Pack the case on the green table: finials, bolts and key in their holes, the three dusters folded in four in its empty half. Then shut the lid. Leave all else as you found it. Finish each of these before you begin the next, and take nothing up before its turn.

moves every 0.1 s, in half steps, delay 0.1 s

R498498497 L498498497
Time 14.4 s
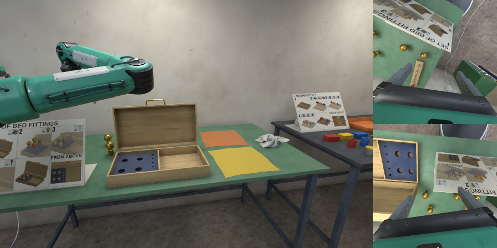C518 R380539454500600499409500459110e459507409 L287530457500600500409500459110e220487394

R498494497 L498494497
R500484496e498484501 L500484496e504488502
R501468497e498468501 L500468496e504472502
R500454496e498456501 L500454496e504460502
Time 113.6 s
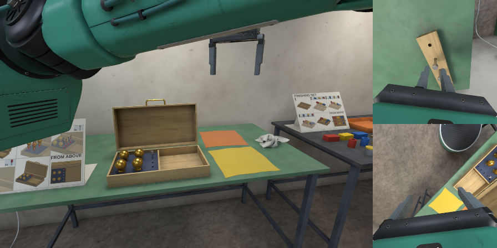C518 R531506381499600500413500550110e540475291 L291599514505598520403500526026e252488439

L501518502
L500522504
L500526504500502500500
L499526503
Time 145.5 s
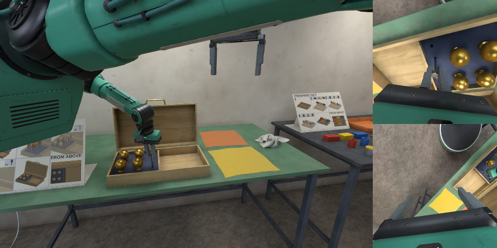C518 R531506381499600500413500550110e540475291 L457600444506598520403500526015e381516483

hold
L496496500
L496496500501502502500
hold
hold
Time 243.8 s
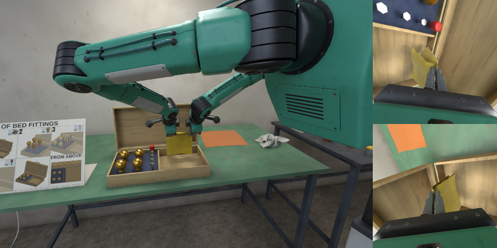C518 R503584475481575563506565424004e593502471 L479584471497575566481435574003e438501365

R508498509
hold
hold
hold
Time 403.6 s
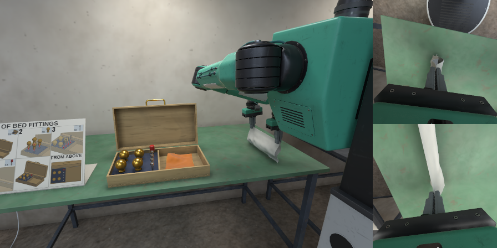C518 R600597524512599502402513483003e682521501 L612598463512599502402512483002e518515470

R470526493504500488500 L468528490503500486500
R468526494503500486500e436508503 L466528491501500487500
R468524494503500486500 L466528491501500487500
R465522494503500486500 L466528491503500486500
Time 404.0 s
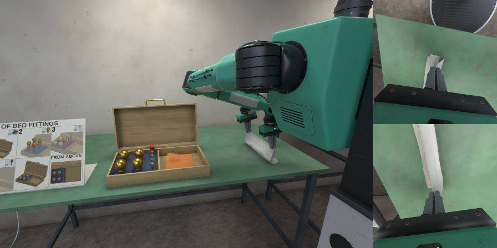C518 R593603523522598504404522484003e669523501 L606603462521598504404521483002e507520466

R467524493504500488500 L466526491503500486500
R465522494504498488500 L464526492501502487500
R468522494503498486500 L466526491501502487500
R467522493503500486500 L465524489502500485500
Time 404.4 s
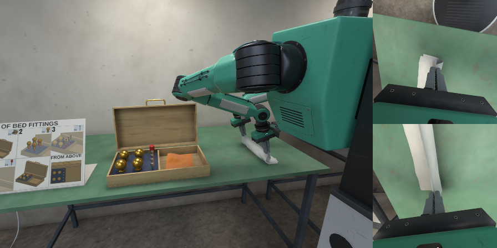C518 R586609522531595505407532483003e656526500 L599609461530595505406531484002e496525459

R467522493503500486500 L463524490502500485500e443516458
R465520494503500486500 L463524490502500485500e446510459
R466520495503500486500 L466522491503500486500
R466520495505500485500 L466522491503500486500
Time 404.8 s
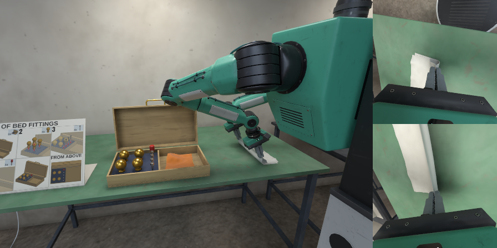C518 R579613520541591506410541484003e642530497 L592614460541591507410541484002e484528450

R468518494505500485500 L465522489502500485500
R470516493503500486500 L468520490502500485500
R473514495502500489500 L470518490501500487500
R479512497504498491500 L479514492501500490500
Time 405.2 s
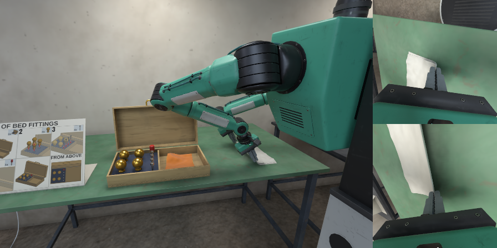C518 R572618519550586508415550485003e628534490 L585618459550586509415550485002e475531441

R486508497503498493500 L485510495500500493500
L494506494
L500502496
hold
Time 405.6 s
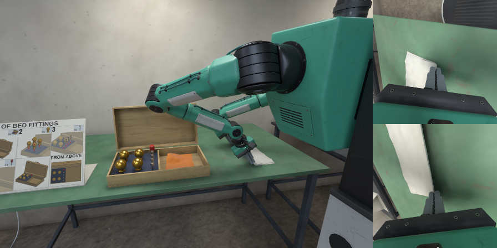C518 R570619519552585509417553485003e624535488 L583619458552585509417553485002e473531438

hold
R503498501503500501519 L501498497500502500519
hold
R502498499500500500500
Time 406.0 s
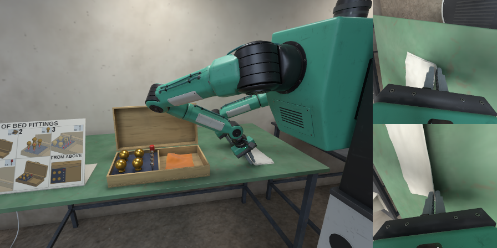C518 R570619519552585510417553486022e624535488 L583619458553585509417553485021e473531438

hold
hold
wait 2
L503500498
R504498500 L504500500
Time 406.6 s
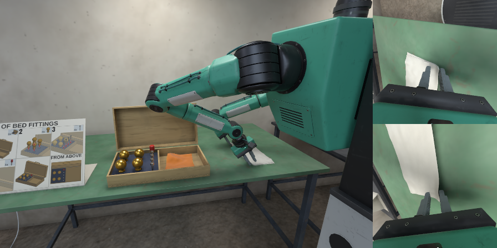C518 R570619519552585509417553485022e624535488 L583619458553585509417553485021e473531438

hold
R504498500
L503498498
hold
R502496499 L501496497
R495484496499500506500e499486506 L492484495499500506500
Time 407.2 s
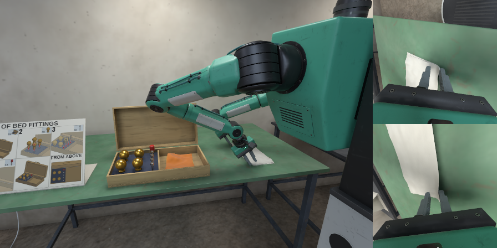C518 R570619519552585509417553485022e624535488 L583619458553585509417553485021e473531438

R485470495499500510500 L485470495499500510500
R482460497499500513500 L481462496499500513500e494458509
R482464495499500513500 L480464494499500513500e494458509
R491476496 L488476496e497472507
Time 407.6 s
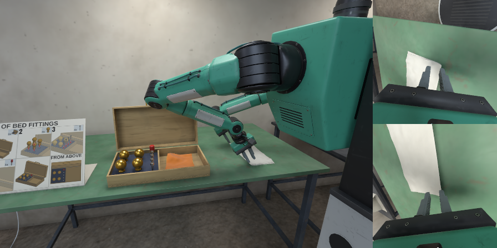C518 R567613519547588508413547485022e626530491 L579614458547588508413547485021e472524439

hold
hold
hold
R503492498499500506523 L503494498499500506523
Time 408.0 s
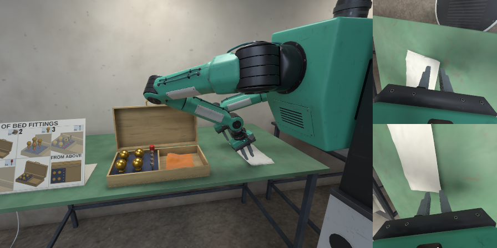C518 R566611518545589508412546485022e627530491 L578612457545589508412546485021e471523439

R505486497499500513500 L506486498498500511500
R509476499496500519500 L509476499497500518500
R511472498494500525500 L512468500496500524500
R511466498495498529500 L510464501495502529500
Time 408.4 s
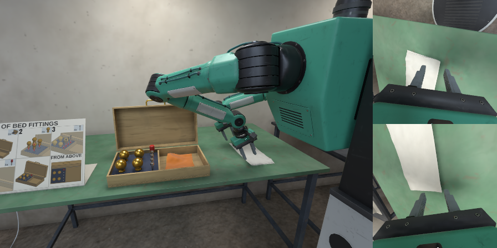C518 R567608518536593507408537484045e636527495 L579609457536593506408537484044e476519446

R512462497493494530500 L508462502496504531500
R521464499494488528500 L504464502498512527500e555448550
R528470499495480522500 L498470504501520523500
R532480499495474515500 L492478505501526516500
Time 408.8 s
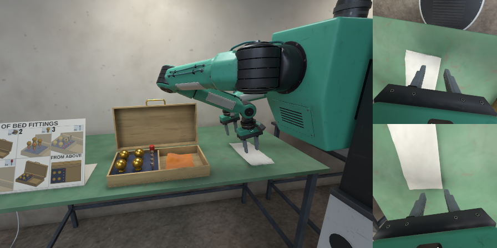C518 R570601519516599504404517477045e653525500 L579602458518598503402518490044e486509456

R534486498496470509500e550488508 L488486507504530510500
R534492498497468507500 L485492507503532505500
R534492498498466504500 L485492507503532505500
R534494498498466504500 L485494507503532505500
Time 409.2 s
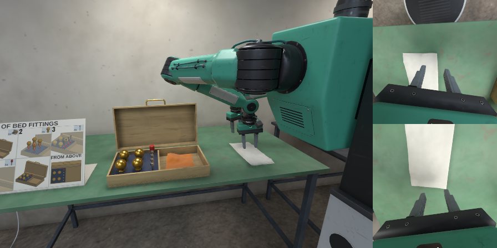C518 R577599519508600505411509456045e664522501 L577599460511599502401511511044e488503457

R535494499499468506500 L486492509505534504500
R535494499499468506500 L485492507505532504500
R536492496498468504500 L485492507503532505500e500474500
R534492498498468504500 L485492507503532505500e503474501
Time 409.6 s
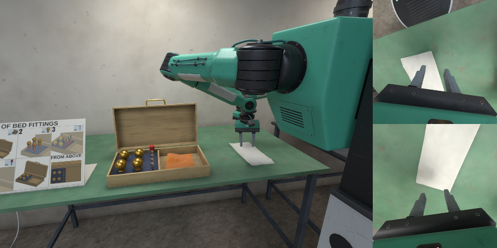C518 R584598519503600505423506436045e674521501 L574598462509600503406508534044e487499456

R534494498499468506500 L486494509503532505500e503478501
R534494498499468506500 L485494507505532504500e498484497
R535492495499468506500 L486492509505532504500e498482497
R532494491499468506500 L488492510503532505500e499482498
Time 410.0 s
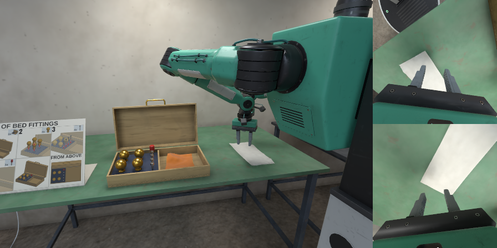C518 R591596519498600505440502420045e684520501 L571597464507600504417504556044e487494456

R532494487499468503500 L490492514502532503500e502482499
R530496481499468503500 L493496519504532502500e503484501
R528496473499466503500 L494496525503532501500
R525498465499466503500 L498496530503532501500
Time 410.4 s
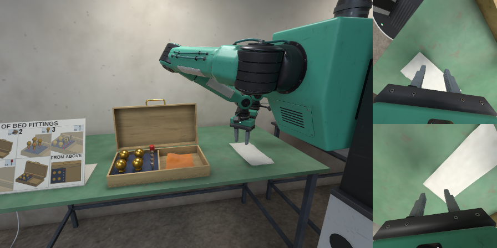C518 R597596516494600503460500408045e692519499 L569596467506600505432501573044e488491456

R524498459499468503500 L500498533502534499500
R522498453500468500500 L502498537500534500500
R521498451500468500500 L503498538500532500500
R521498451498468501500e525490494 L503498538502532499500
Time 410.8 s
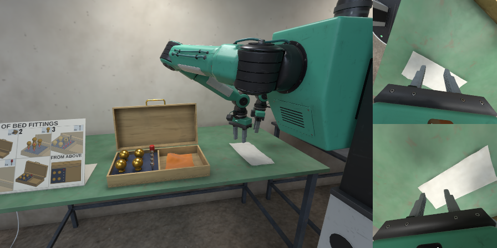C518 R602596507492600502483500401045e698518497 L569596475507600503452501587044e489490457

R521500451499466503500 L503500538501532497500
R517502452501466502500 L506502539501532497500e513502509
R511506453500468500500 L512506537502532499500
R494518461498476501500 L525518532502524499500
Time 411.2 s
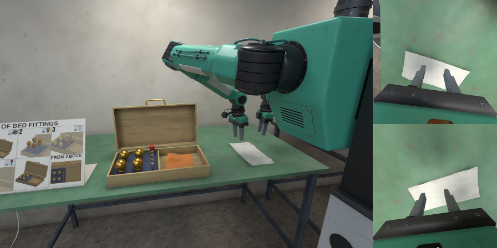C518 R606596498490600500507501400045e702517496 L570596484510599502473501596044e492490458

R479530471498486501500 L534530524502516499500
R472530482500494500500 L535532514
R475522490500498500500 L528524506
R485510495 L514512500
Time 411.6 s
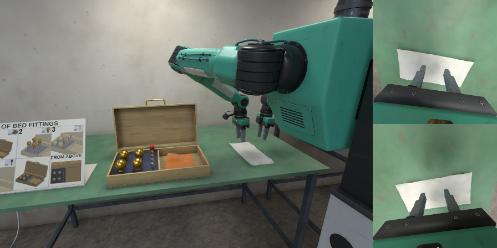C518 R602602493490599498517500401045e697522497 L576602488510599501483500599044e498496463

hold
hold
hold
R499500498
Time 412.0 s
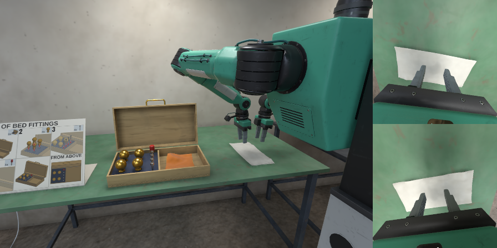C518 R601602493490599498517500401045e697522497 L577603489510599502483500599044e499496463

R497500499
R496500498 L496498498
hold
hold
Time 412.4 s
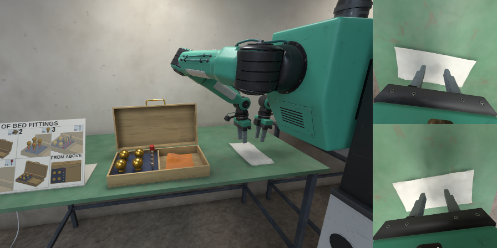C518 R601603493490599498517500401045e696522497 L577603489510599502483500598044e498496463

hold
R499506498 L501506497
R499514498 L500514500
R500522500 L500524500
R501530502 L500530500e511520507
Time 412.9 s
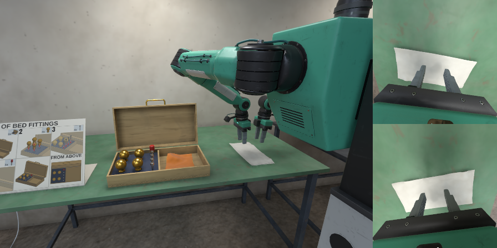C518 R600605493490599498517500401045e696524497 L577605489510599502483500598044e499498463

R501536502 L499538498
R500540500 L500540500
R500542500 L500542500
R498540501 L500542500e506546501
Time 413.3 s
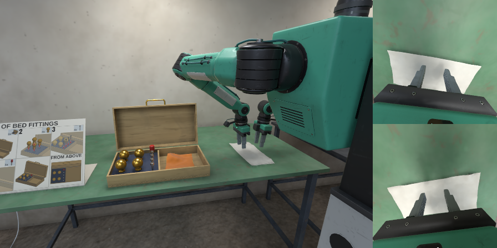C518 R601613493490599498517500401045e695528496 L577613489511599502483500599044e501504464

R500538500 L497540499e494554494
R499532498 L498534497e497548495
R501526497 L498526497e501534497
R501518497 L501518497
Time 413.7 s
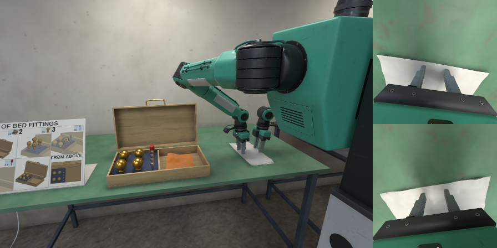C518 R600621494489599498517500401045e694532495 L577621489510599502483500599044e500512464

hold
hold
L500504500
hold
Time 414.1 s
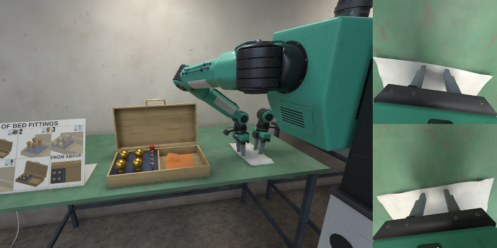C518 R600622494489599498517500401045e693533495 L577623489511599502483500599044e500513464

hold
R501506497502498499490 L500504500501500502490
R501506497502498499490 L500504500501500502490
R501506497500500500490 L500502500500500500490
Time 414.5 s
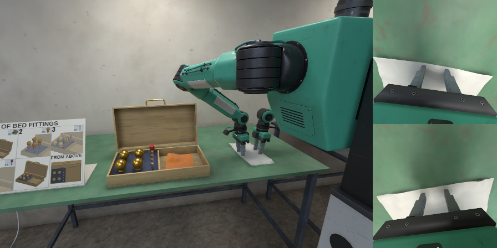C518 R600622493490599498517500402045e693532495 L577623489510600501483500599035e501513464

L499502498502500499490
R502504499501500502490 L499502498502500499490
R502504499503500501490 L499502498500500500490
R502506499502500499490 L499504498500500500490
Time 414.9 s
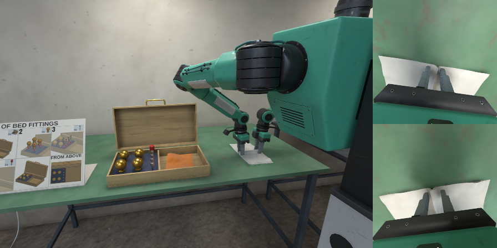C518 R600622493489599498517500402025e693533495 L577623489510599501483500599015e500513464

R500506500500500500490 L499504498500500500492
R500504500500500500490 L499502498500500500493
R500504500500500500492
R502506499500500500494
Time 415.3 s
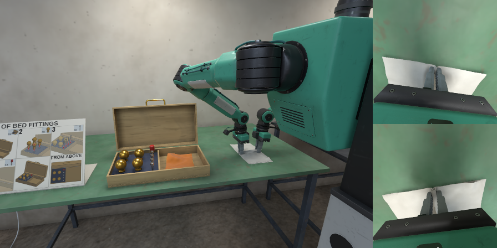C518 R600622493490599498517500402011e693533495 L577623489510599501483501599006e500513464

R502504499500500500495
R502504499502500499495
R502506499502500499495
hold
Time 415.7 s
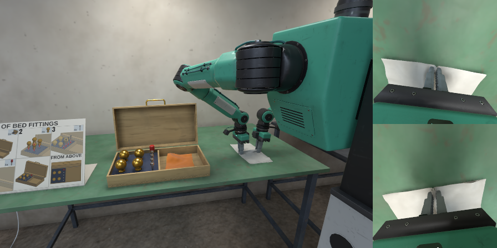C518 R600622493490599498518500402008e693533495 L577623489510599501483501599006e500513464

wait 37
R502496499e499494503 L499494498
R502486499e500486504 L499484498
R499472498 L501468497
R500458496 L501456497
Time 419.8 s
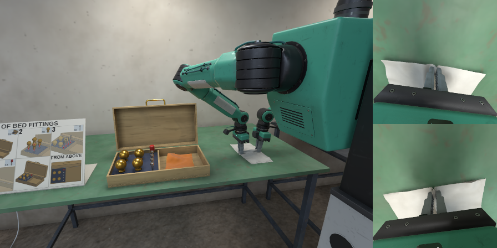C518 R601620494490599498518500402008e693530496 L577621489510599501483501599005e500511463

R500448496500502500500 L500450496
R499446498 L501446497e494464499
R499446498 L501444497
R499444498 L501444497
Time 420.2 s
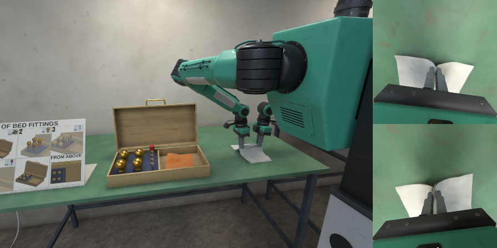C518 R600610493490599499517500401008e695525497 L577610489510599501483500599005e498504463

R500444496 L500444496
R498444494 L498444494
R498446494 L500444493
R497446492 L497444492e493464493
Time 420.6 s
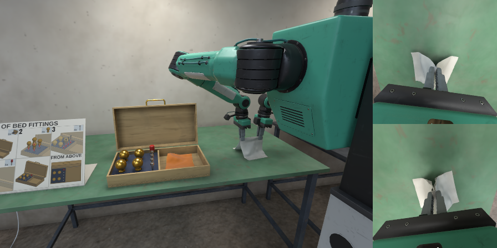C518 R600599493490599499517500401008e697519497 L577599489510599501483500599005e495497461

R498446489e503470505 L498444489
R497444488e499468506 L498444489
R497444488e500468504 L499444487
R497446488 L499446487
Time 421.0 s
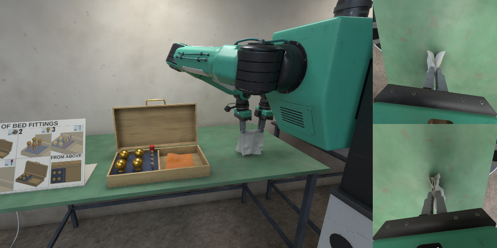C518 R600587491490599499517500401008e697513498 L576588487510599501483500599005e493489459

R497450488 L499450487
R498454489 L498454489
R499464491 L498466489
R498474494 L498474494
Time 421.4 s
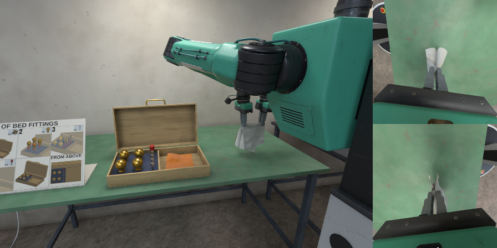C518 R600577489490599499517500401008e697508499 L576578485510599501483500599005e490484456

R498486494 L500486496
hold
hold
hold
